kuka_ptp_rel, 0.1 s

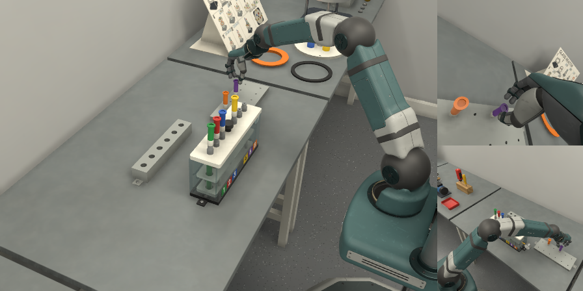R joints 27 37 81 23 0, 682 -297 92, 4 -2 -100, 89 -45 5, 29, tips 15 25 124, 24 68 125, 6 69 125. Torso joints 472. Base. Camera 24 1015 938, 38 -69 -62, -87 -49 2

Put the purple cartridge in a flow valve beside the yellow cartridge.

PTP_REL {A1 0.02, A2 0.67, A3 0.13, A4 -0.79, A5 -0.01}
GRIP(29.2)
